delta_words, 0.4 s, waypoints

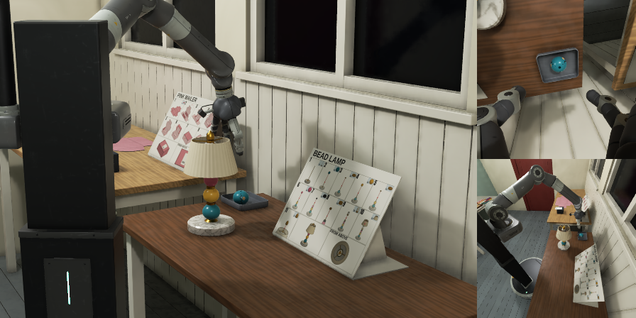R -19 514 2455, 16 97 18, -32 -12 94, 100, tips 0 -63 176, 30 125 157, 0 60 178, -30 122 159. Base. Camera 749, 0 23 97, 100 0 0

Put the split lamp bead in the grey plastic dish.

done
